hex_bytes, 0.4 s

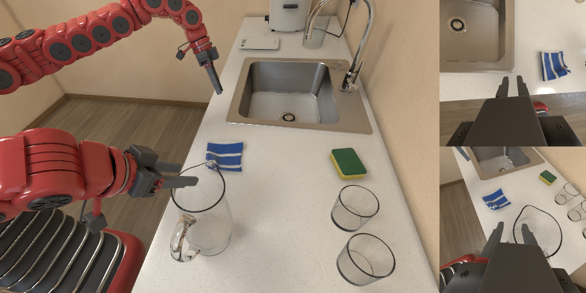R -101 358 269, 46 74 49, 73 0 -69, 40. L -36 437 690, 31 91 -28, -12 -26 -96, 18. Camera 1418, -6 72 69, 100 8 0

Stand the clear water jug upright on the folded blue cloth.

7E47FE8428018007FF8007FB7FF7FA8008007FFC68
